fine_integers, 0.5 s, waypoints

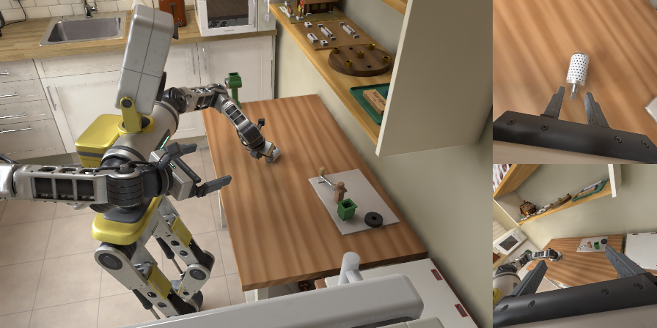R 323 -225 1292, 50 81 -30, 80 -56 -20, 110. L 352 374 871, 18 50 -84, 94 -34 0, 38. Base. Camera 566 -908 1854, -18 77 -62, 98 21 -2
32252,-22517,129207,-19243,-8205,-12567,11000,35159,37435,87084,-22494,-15704,-6523,3806,0,0,0

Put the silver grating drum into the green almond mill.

32260,-22527,129205,-19244,-8204,-12566,11000,35342,38235,83999,-22416,-15458,-6236,3806,1,0,0
